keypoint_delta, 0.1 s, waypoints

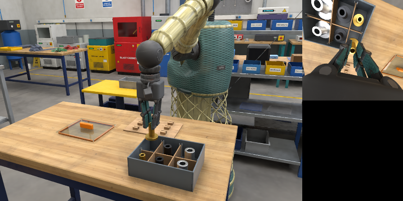R -7 339 748, 0 100 0, -92 0 38, 16. Base. Camera 1362, -1 33 94, 100 2 0

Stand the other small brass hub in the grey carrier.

R501526502484501503514501490 B500500501
